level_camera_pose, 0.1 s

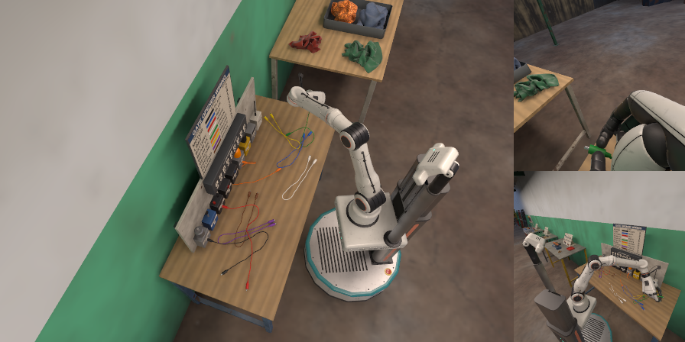R 233 1593 1405, -11 75 65, 98 19 -5, 0, tips 25 52 154, 26 79 156, 9 64 89, -15 61 79, -31 59 72. Base. Camera 1819, -5 87 50, 100 5 0
R558898601489575565598519495000t500500500i500500500m500500500r500500500l500500500 B500500500

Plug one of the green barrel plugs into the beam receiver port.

R564883601494572569599515494000t502510495i502490494l501499500
